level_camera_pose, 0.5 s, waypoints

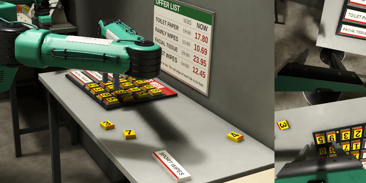R -91 599 1606, 0 100 0, -49 0 87, 80. L -404 543 1964, 0 100 -1, 49 -1 -87, 80. Base. Camera 695, 1 37 93, 100 -2 0
R477650651500600500451500587080 L399636741500600499549499413080 B500500500

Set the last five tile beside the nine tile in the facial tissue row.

R474636650499600501451499587080 L399636741499600500548500412080
